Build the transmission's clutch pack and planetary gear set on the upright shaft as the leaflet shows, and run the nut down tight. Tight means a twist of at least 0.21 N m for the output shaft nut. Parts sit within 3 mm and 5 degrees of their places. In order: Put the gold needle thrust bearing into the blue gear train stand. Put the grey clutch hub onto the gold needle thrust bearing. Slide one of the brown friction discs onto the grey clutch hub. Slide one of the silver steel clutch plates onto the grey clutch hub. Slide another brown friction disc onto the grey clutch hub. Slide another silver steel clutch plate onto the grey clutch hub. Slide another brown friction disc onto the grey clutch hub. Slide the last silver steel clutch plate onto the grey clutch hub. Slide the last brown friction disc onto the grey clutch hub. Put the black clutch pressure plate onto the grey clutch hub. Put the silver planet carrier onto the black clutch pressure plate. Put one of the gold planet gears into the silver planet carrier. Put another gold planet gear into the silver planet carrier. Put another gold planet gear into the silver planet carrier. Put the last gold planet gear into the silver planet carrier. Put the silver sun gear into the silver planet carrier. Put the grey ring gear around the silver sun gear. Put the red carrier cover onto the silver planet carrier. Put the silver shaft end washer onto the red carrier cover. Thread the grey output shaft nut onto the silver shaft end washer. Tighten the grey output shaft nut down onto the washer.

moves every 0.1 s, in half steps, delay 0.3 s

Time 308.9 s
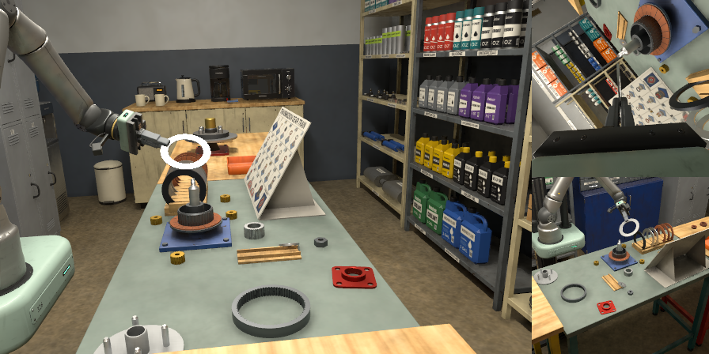C516 R434555520593530481482585550003e364474468

R515520457464494492500e491512517
R514522459466494494500
R512524463468496494500
R510526473476498495500
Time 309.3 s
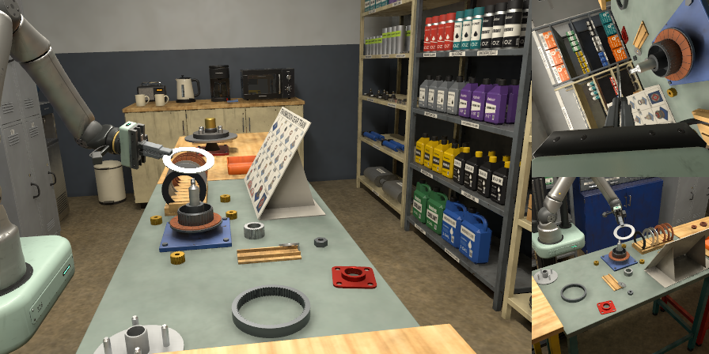C516 R437560510595521478485596525003e364476470

R505524484486498497500
R502514494494500500500
R500504498
hold
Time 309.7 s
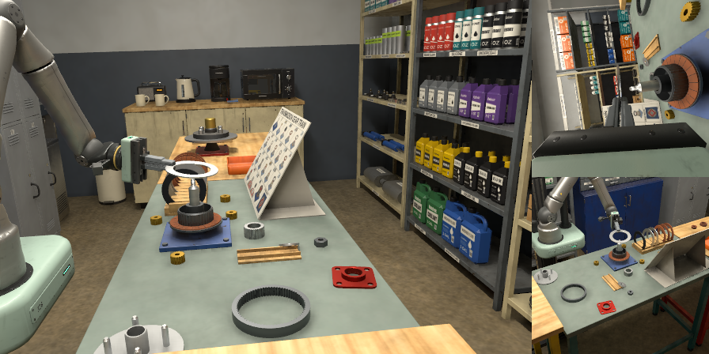C516 R439565503597512478488599504003e363479475

hold
R500520502
R500544502
R500568502
R500582500
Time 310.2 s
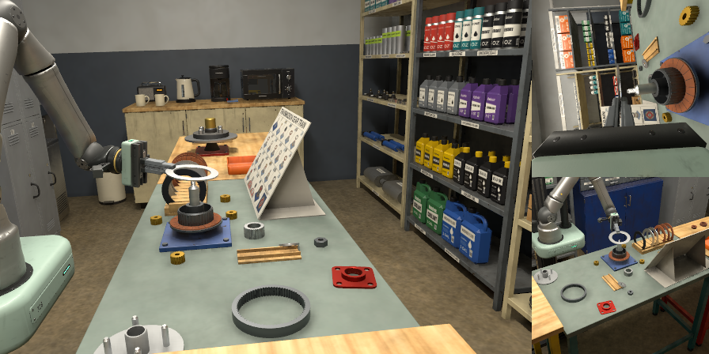C516 R439567503597513477488599503003e363480476

R500574500
R500558500500498500500
R500544498
R500536500
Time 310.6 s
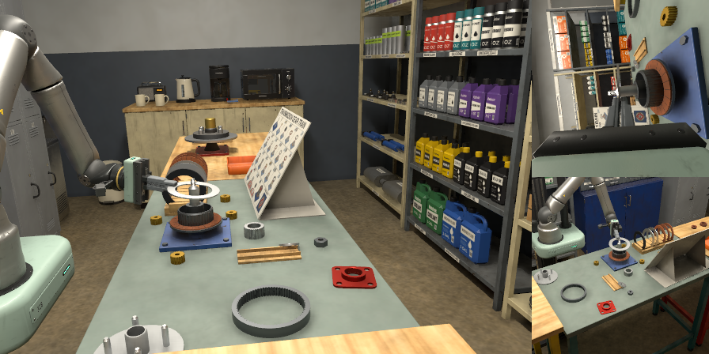C516 R439580503597512477488599503003e363490486

R500530500
R500526500
R500516500
hold
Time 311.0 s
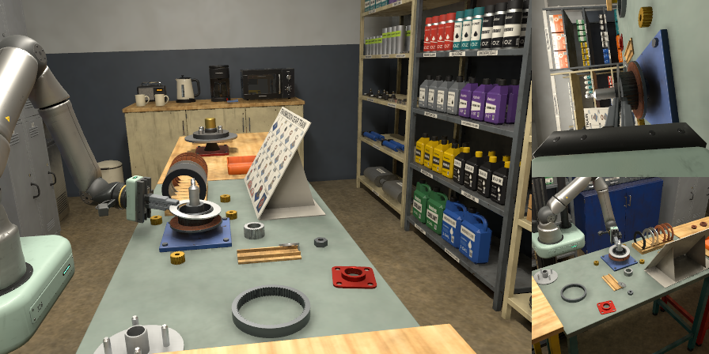C516 R439591503597512478488599503003e363499493

hold
hold
R500500500500500500510
R500500500500500500507
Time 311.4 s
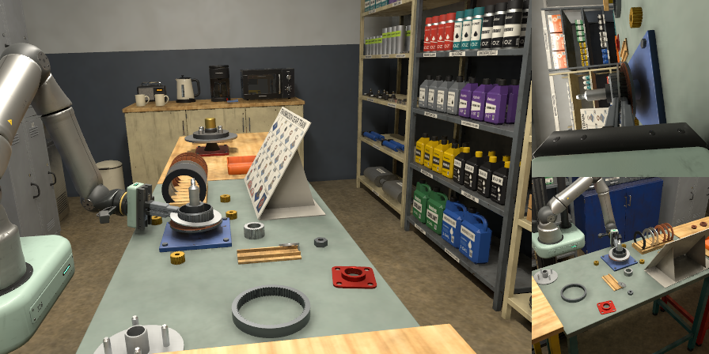C516 R439595503597512478488599503003e363502495

hold
hold
R490500501
R474500506
R461496510
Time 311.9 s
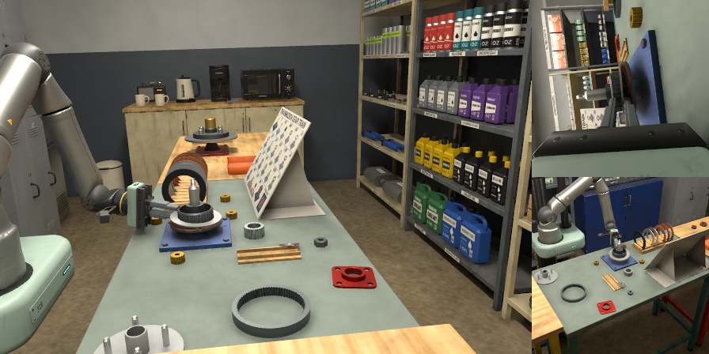C516 R440595503597513478488599503013e363502495

R461490508
R471482512504502500500
R485476523510506505500
R492470538517510509509
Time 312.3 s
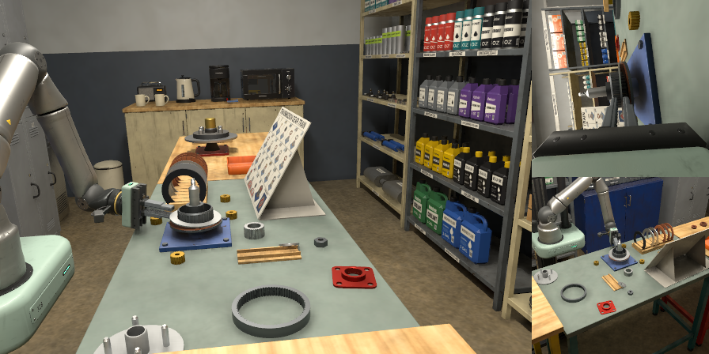C516 R435595504597513478488599503009e360501495

R495464548525514514500
R495462556529514516500
R495460558529514516500
R495462558529514516500
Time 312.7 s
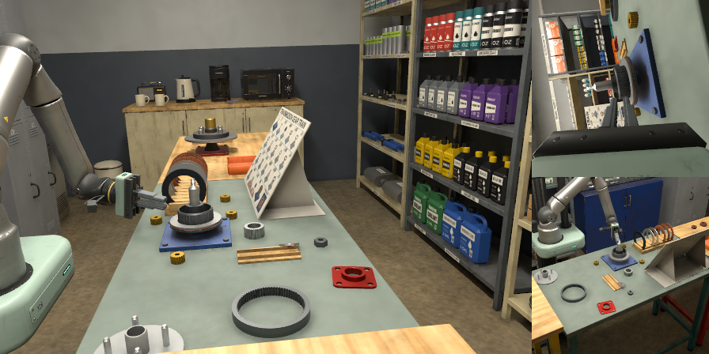C516 R430590509595518475485598511019e360496491

R495464558531516516500
R495464558531516516500
R494462560529514516500
R492462560529514516500
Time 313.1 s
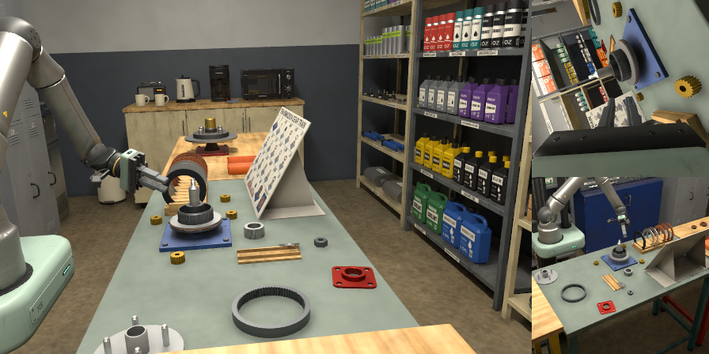C516 R429581522589535471476591534018e365489485

R494462560529514516500
R494462560531514516500
R494464560531514516500
R492462562529514516500
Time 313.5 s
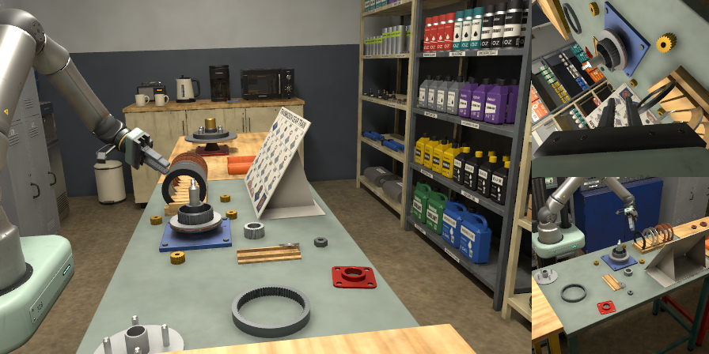C516 R427573535580552471471577557018e369486483

R492462562529514516500
R492462562529514516500
R494462562531514516500
R494462562531514516500
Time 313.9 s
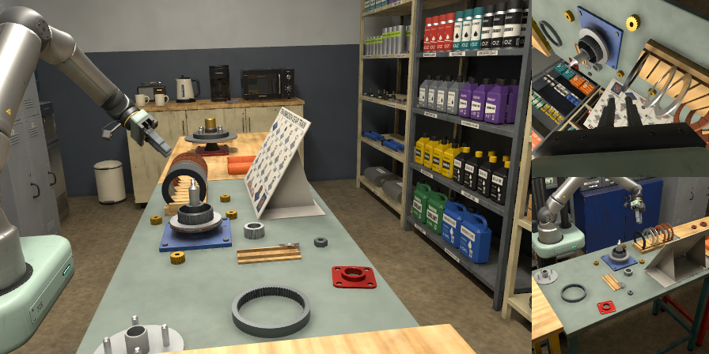C516 R426564548570567476470558576018e373485482

R492462562529516516500
R492470564529514516500
R494480564531514516500
R494500562531514516500
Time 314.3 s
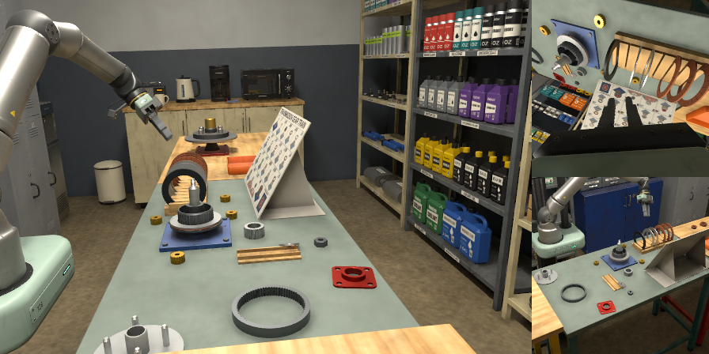C516 R425556562559580486474535590018e377487484

R493528558527514516500
R495560548521510511500
R498584534516506507500
R497586518510504505500
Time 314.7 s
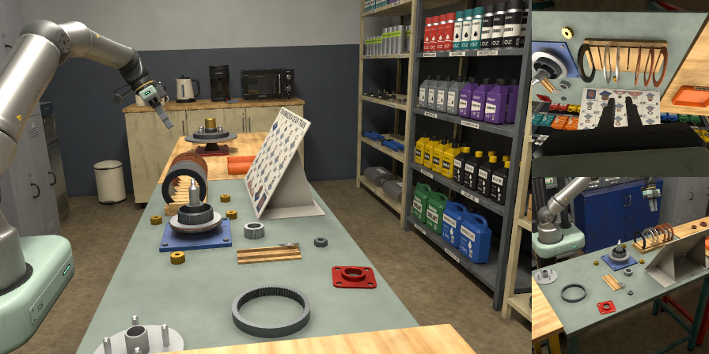C516 R423552576548588499482511598018e380492488

R500570506
R500542502502500500500
hold
R500502500
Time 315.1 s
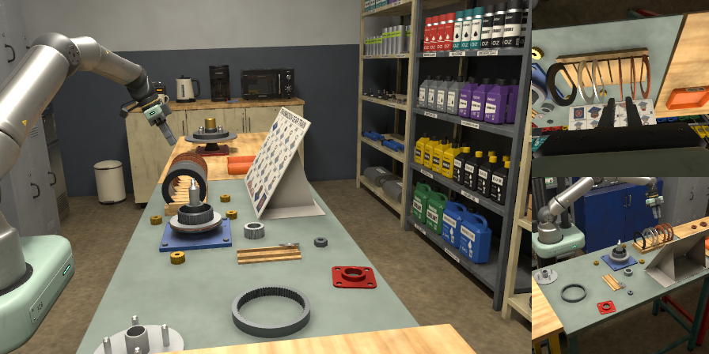C516 R422568584542591507488498599018e382498492

hold
hold
R506514500
R512528501502500500500
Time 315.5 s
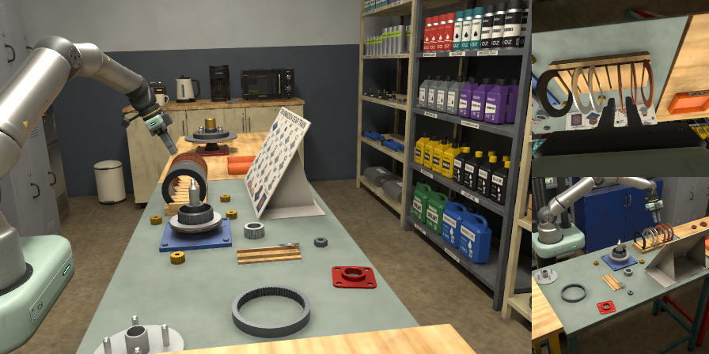C516 R422573584542591507488497599018e382499493

R516536503
R516534503
R512524503
R506512500
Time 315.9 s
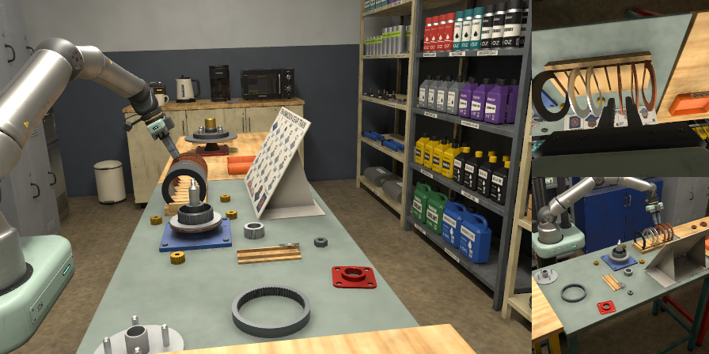C516 R424577584542591508488497599018e383500493

hold
hold
R500500500500500500482
hold
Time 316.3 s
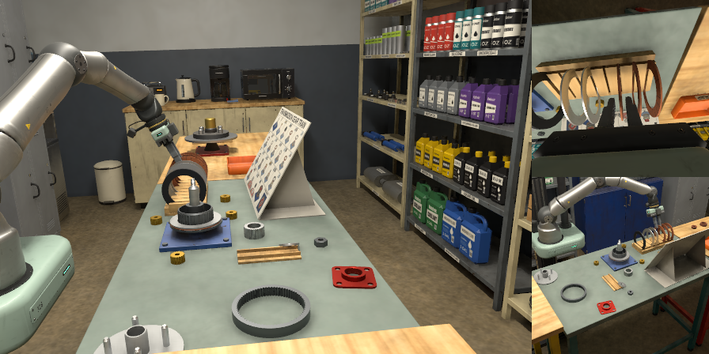C516 R426582584542590508488497599018e384502495

hold
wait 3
R500476500
R500448500
R500418498
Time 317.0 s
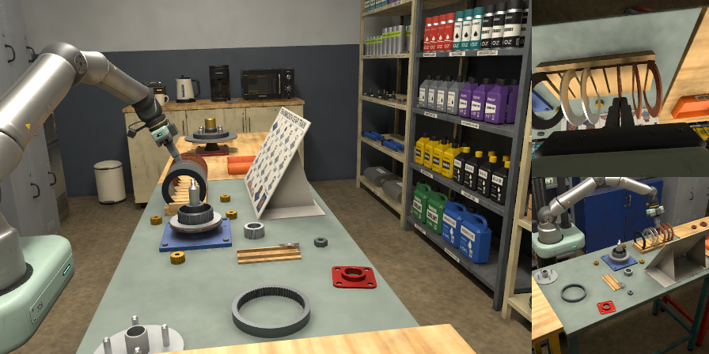C516 R426582584542590508488496599002e384502495

R500404496498498500500
R501394488492496496500
R503398478486494493500
R504418464481492489500
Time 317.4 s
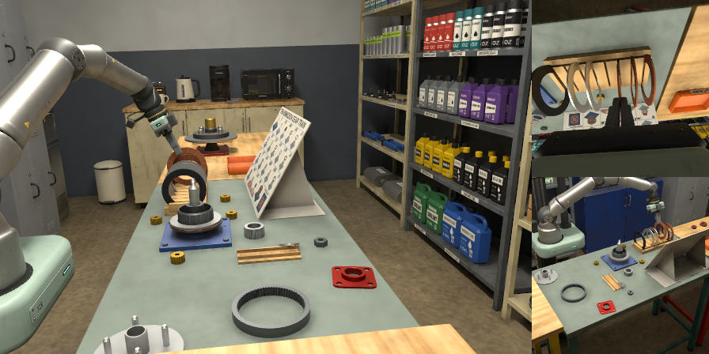C516 R426571584542591508488497599002e384499493

R507442452475490484500
R505468446471488484500
R505490442469488484500
R507504442469488482500
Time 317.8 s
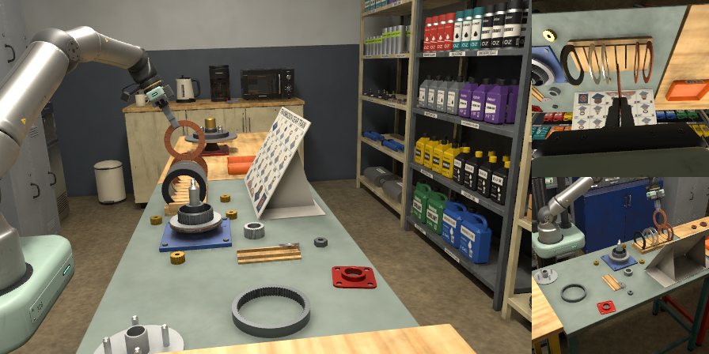C516 R427550579546589502484507598002e383495490

R507508442471488482500
R507510442471486484500
R510510440469488484500
R510512440469488484500
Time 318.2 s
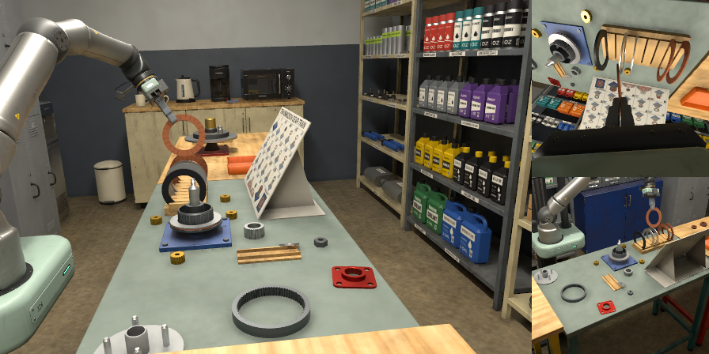C516 R428547567557581487477531592002e379490486

R510514438469488484500
R510512436469488484500
R510514438469488484500
R512516437469488486500
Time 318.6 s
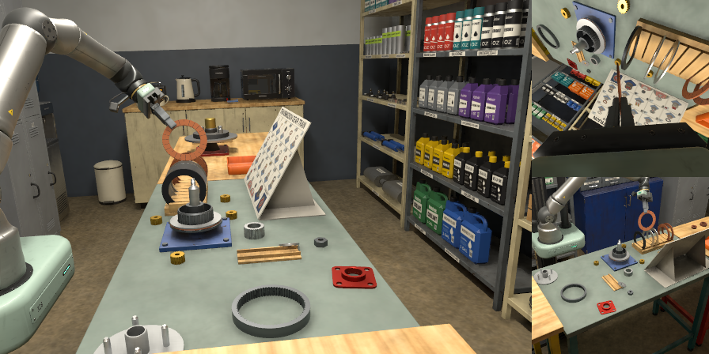C516 R430549554568569476473554580002e375485482

R512518435467488486500
R512518435467488486500
R512518435469488486500
R514520433469488486500
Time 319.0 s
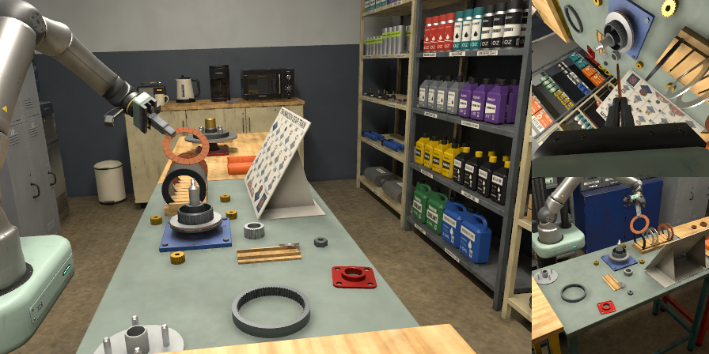C516 R432552540578554469473574562002e372481478

R514522433469488486500
R514524433469488486500
R514524433469488486500
R514524435469488486500
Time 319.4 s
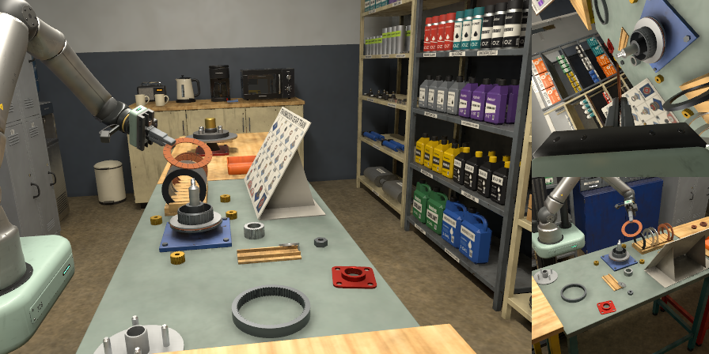C516 R435557525586537466477589540002e369479476

R512526441471490488500
R509526456479494491500
R506524474488496495500
R501516488
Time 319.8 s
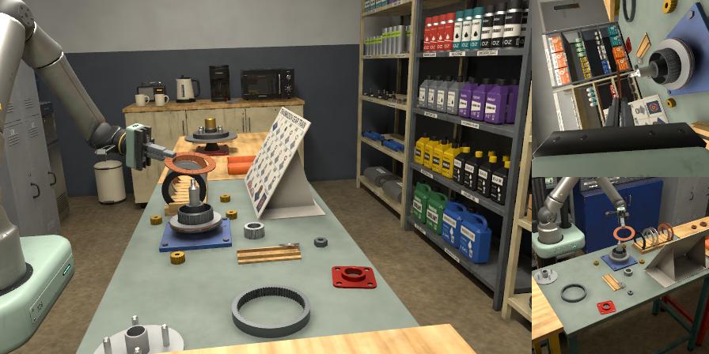C516 R438562511593520468484598515002e368479476

hold
R500500500
hold
R500502500498500498500
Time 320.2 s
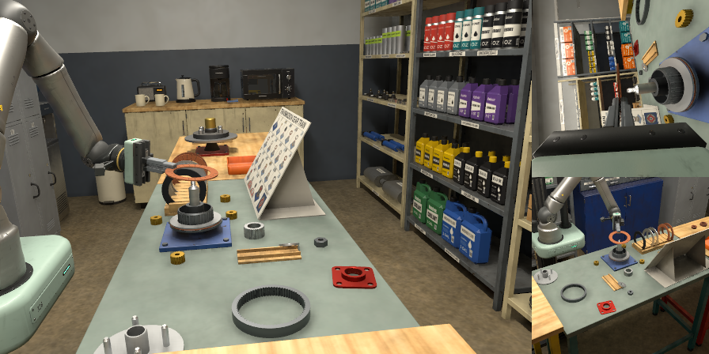C516 R440567504594513470488599504002e367482478

R500518502
R500540502
R502564502
R502578502
R500574500
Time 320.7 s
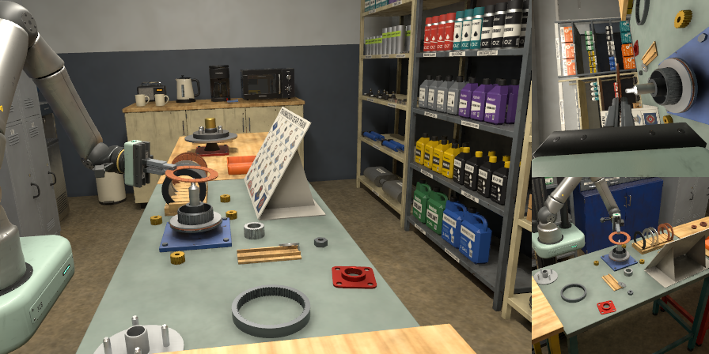C516 R440568504594512469489599504002e367483480

R498560498
R500544500
R500536500e493528520
R500530500
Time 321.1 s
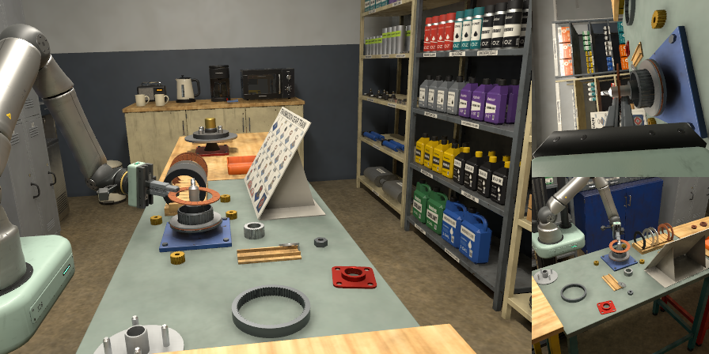C516 R440584504594511469489599503002e367494490

R500526500
R500516500
hold
hold
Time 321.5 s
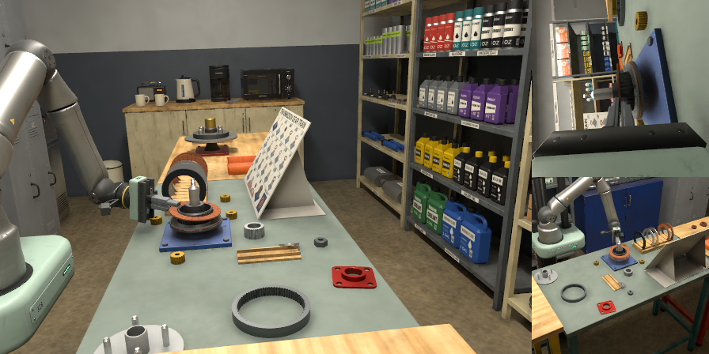C516 R440592504594512469489599503002e366501495

hold
R500500500500500500510
R500500500500500500508
hold
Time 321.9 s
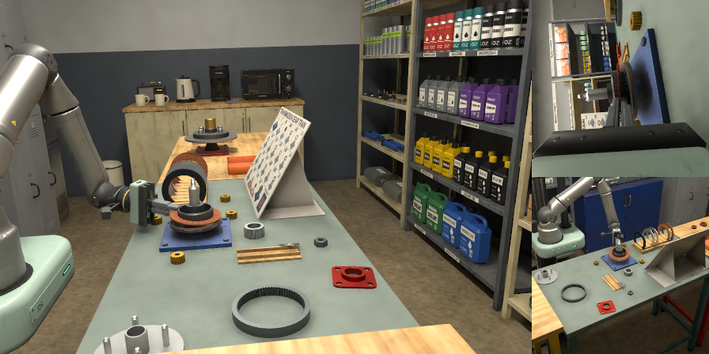C516 R440594504594512469489599503002e366502496

hold
R490498503
R475498509
R465496512
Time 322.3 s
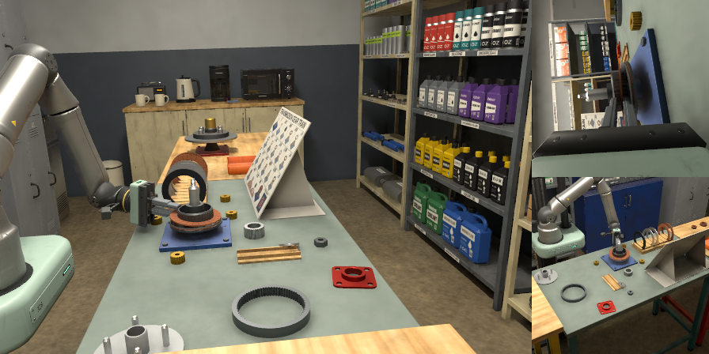C516 R440594504594512469488599503010e366502496

R463490512
R471484512504502502500
R485480517512506505500
R494476526519510509508
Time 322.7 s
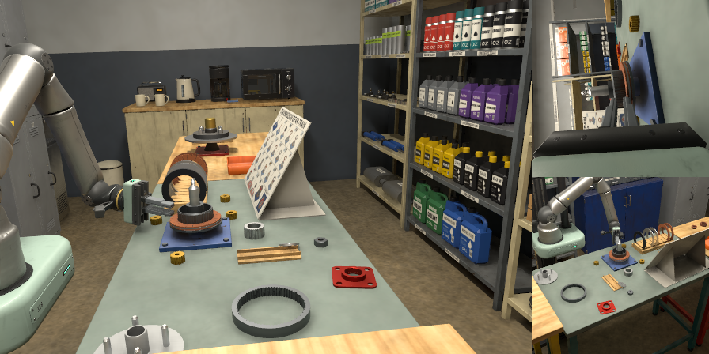C516 R434594506594512470489599503010e364502496

R496470534525512512500
R496470538529512514500
R496472540529514514500
R495472542529514514500
